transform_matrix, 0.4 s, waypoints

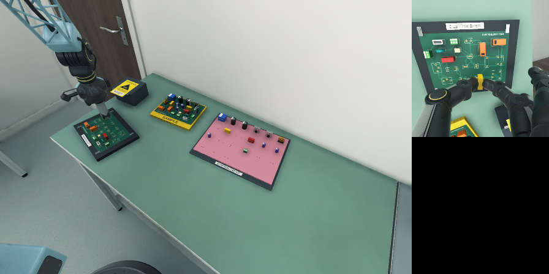R 711 64 83, 8 7 -99, 76 65 10, 5, tips 0 -15 176, 30 98 175, 0 13 178, -30 95 176. Camera 96 -399 674, 66 4 -75, 7 -100 1
matrix: -0.651 0.755 0.077 0.711 0.759 0.647 0.066 0.064 0.000 0.102 -0.995 0.083; gripper: 0.005; thumb: 0.000 -0.015 0.176; index: 0.030 0.098 0.175; middle: 0.000 0.013 0.178; ring: -0.030 0.095 0.176

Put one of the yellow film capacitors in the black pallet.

matrix: -0.714 0.696 0.070 0.710 0.700 0.710 0.078 0.101 0.004 0.104 -0.995 0.052; gripper: 0.000; thumb: 0.000 -0.009 0.173; index: 0.030 0.094 0.177; middle: 0.000 0.003 0.174
